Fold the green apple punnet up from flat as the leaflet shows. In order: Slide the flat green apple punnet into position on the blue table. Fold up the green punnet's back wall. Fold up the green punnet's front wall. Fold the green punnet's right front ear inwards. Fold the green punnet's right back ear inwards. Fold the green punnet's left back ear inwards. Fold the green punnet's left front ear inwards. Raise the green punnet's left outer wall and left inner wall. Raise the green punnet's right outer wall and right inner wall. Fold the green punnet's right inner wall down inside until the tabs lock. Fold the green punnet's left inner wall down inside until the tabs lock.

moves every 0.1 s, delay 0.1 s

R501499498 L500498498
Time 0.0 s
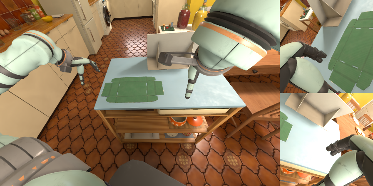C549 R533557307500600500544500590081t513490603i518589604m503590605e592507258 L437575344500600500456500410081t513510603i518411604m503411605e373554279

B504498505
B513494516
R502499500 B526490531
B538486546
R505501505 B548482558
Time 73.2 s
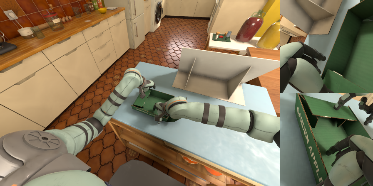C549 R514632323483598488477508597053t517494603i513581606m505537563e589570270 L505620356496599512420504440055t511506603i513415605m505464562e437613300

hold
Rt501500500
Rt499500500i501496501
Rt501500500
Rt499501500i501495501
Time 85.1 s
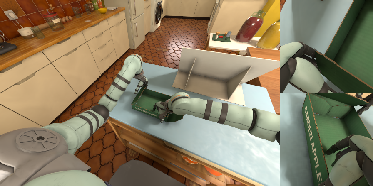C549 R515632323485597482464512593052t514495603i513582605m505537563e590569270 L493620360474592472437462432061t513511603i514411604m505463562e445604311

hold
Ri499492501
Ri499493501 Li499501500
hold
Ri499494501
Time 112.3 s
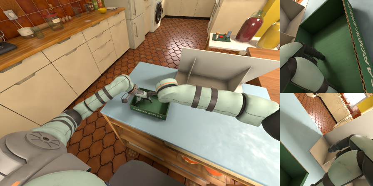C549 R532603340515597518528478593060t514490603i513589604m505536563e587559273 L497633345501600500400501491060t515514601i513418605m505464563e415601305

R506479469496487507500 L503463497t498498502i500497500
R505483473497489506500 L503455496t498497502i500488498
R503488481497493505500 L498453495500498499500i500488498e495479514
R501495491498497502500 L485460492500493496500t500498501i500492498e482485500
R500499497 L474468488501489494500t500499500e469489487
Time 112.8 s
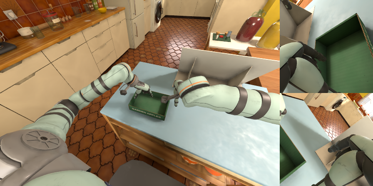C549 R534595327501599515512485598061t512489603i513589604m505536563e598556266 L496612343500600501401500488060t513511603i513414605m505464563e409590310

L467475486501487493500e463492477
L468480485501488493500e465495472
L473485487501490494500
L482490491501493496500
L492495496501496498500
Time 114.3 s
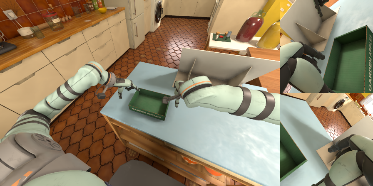C549 R534595327502599514512486598061t512489603i513589604m505536563e599556266 L480600337513599505407514466060t513510603i513411604m505464563e392587296

hold
hold
hold
hold
hold
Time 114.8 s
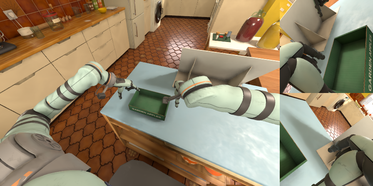C549 R534595327502599514512486598061t512489603i513589604m505536563e599556266 L480600337513599505407514466060t513510603i513411604m505464563e392587296

hold
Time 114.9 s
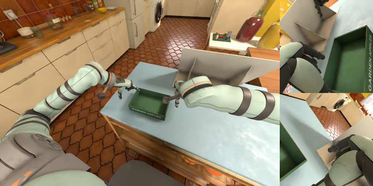C549 R534595327502599514512486598061t512489603i513589604m505536563e599556266 L480600337513599505407514466060t513510603i513411604m505464563e392587296

hold
hold
hold
hold
hold
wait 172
done
